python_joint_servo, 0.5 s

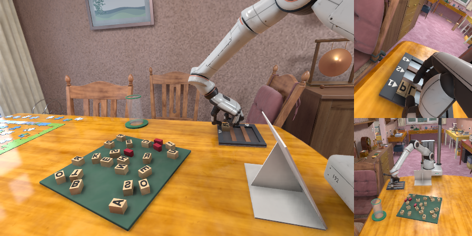R joints 38 47 82 -58 91 130, 428 -468 28, 2 -19 -98, -100 -4 -2, 22, tips 24 36 155, 24 96 157, 9 63 94, -14 59 83, -31 58 75. Torso joints 578. Base. Camera 471 361 376, 23 -91 -35, -97 -23 -4
arm.servo_j([0.671, 0.825, 1.432, -1.013, 1.587, 2.277])
arm.gripper.move(0.022)
arm.move_thumb(0.024, 0.036, 0.155)
arm.move_index(0.024, 0.096, 0.157)
arm.move_middle(0.009, 0.063, 0.094)
arm.move_ring(-0.014, 0.059, 0.083)
arm.move_little(-0.031, 0.058, 0.075)
torso.move(0.578)
base.move(0.000, 0.000, 0.000)

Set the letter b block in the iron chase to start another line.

arm.servo_j([0.558, 0.723, 1.508, -1.045, 1.589, 2.220])
arm.gripper.move(0.021)
arm.move_thumb(0.024, 0.037, 0.154)
arm.move_middle(0.009, 0.062, 0.105)
arm.move_ring(-0.014, 0.058, 0.092)
arm.move_little(-0.030, 0.056, 0.081)
